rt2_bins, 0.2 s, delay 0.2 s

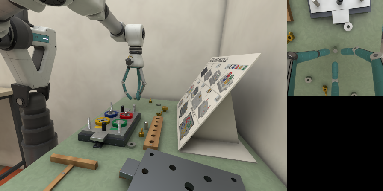R 528 74 888, 0 0 -100, -81 59 0, 29, tips 0 -21 200, 18 11 200, -18 10 199. Base. Camera 700 -579 1066, -19 95 -24, 98 20 2

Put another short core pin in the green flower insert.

0 128 128 115 128 128 128 212 128 128 128 128 128 128 128 128 128 128 128 128
